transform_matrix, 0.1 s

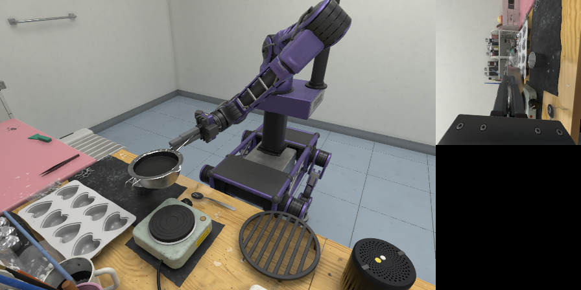R 566 -76 132, 96 -27 -10, -9 7 -99, 4. Camera 992 366 501, -70 -48 -53, -55 83 -2
matrix: -0.273 -0.086 0.958 0.566 -0.961 0.074 -0.267 -0.076 -0.048 -0.994 -0.103 0.132; gripper: 0.004

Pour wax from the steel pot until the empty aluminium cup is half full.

matrix: -0.281 -0.080 0.956 0.561 -0.956 0.113 -0.272 -0.088 -0.086 -0.990 -0.108 0.127; gripper: 0.000
